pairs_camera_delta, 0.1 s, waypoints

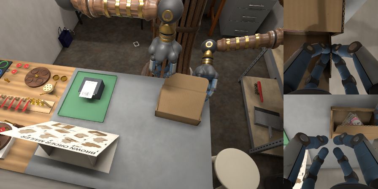R 97 -108 728, 2 57 82, 54 69 -49, 24, tips 0 -22 179, 22 0 179, 0 22 179, -22 0 179. L 321 21 829, -16 99 -7, 75 17 64, 5, tips 0 12 177, 11 -1 178, 0 -13 177, -11 0 178. Base. Camera 862, -4 -50 -86

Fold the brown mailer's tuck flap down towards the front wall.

R: position x=+73 y=+22 z=-12 rotation rx=+3.6 ry=+0.5 rz=-0.8 grip=+1 thumb thumb_x=+0 thumb_y=-1 thumb_z=+0 index index_x=-1 index_y=+0 index_z=+0 middle middle_x=+0 middle_y=+0 middle_z=+0 ring ring_x=-1 ring_y=+0 ring_z=+0 | L: position x=+0 y=+0 z=+0 grip=-5 thumb thumb_x=-2 thumb_y=-10 thumb_z=-6 index index_x=-10 index_y=+5 index_z=-6 middle middle_x=-4 middle_y=+15 middle_z=-9 ring ring_x=+17 ring_y=-3 ring_z=-11 | base forward=+0 left=+0 turn_left=+0.0
